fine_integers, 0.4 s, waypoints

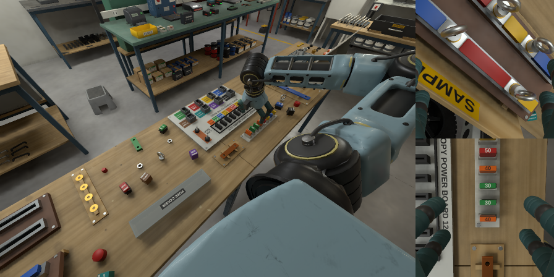R 315 -529 1021, -1 -38 -93, -100 1 0, 72, tips 19 -44 131, 19 44 131, -19 44 131, -19 -44 131. L 336 397 1083, 0 0 -100, 68 -73 0, 112, tips 19 66 131, 19 -66 131, -19 -66 131, -19 66 131. Base. Head -45 51. Camera 106 -54 1447, 45 -44 -78, -70 -71 0
31507,-52933,102120,20027,-20144,3868,7170,1858,-4385,13102,1857,4406,13110,-1857,4403,13111,-1857,-4403,13112,33596,39741,108327,-29219,-11526,46,11170,1857,6608,13105,1857,-6613,13102,-1857,-6613,13102,-1857,6610,13103,0,0,0,-7804,8869

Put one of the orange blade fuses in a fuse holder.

30981,-53359,95129,19981,-20293,3851,7180,1858,-4353,13075,1857,4442,13087,-1857,4439,13089,-1857,-4440,13089,33597,39741,108328,-29222,-11527,47,11170,1857,6612,13103,1857,-6615,13101,-1857,-6615,13101,-1857,6616,13100,-3,-6,0,-7804,8869
